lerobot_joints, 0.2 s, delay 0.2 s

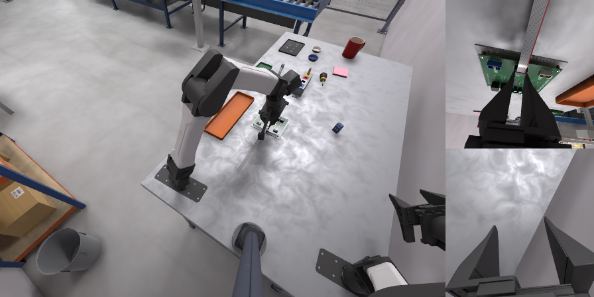R joints -40 -37 145 45 56 109, 306 -338 132, 64 19 -74, 53 -81 26, 75. L joints 27 25 95 38 99 21, 448 115 35, 42 -3 -91, 8 100 0, 16. Camera -98 34 633, 48 27 -83, 48 -87 0
{"right_j1.pos": -40.2, "right_j2.pos": -36.6, "right_j3.pos": 144.7, "right_j4.pos": 45.3, "right_j5.pos": 56.0, "right_j6.pos": 109.1, "right_grip.pos": 100, "left_j1.pos": 27.1, "left_j2.pos": 24.7, "left_j3.pos": 94.8, "left_j4.pos": 37.7, "left_j5.pos": 99.5, "left_j6.pos": 20.8, "left_grip.pos": 22}

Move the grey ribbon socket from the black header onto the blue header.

{"right_j1.pos": -40.2, "right_j2.pos": -36.6, "right_j3.pos": 144.7, "right_j4.pos": 45.3, "right_j5.pos": 56.0, "right_j6.pos": 109.1, "right_grip.pos": 100, "left_j1.pos": 27.1, "left_j2.pos": 24.6, "left_j3.pos": 94.0, "left_j4.pos": 38.7, "left_j5.pos": 99.5, "left_j6.pos": 20.8, "left_grip.pos": 8}
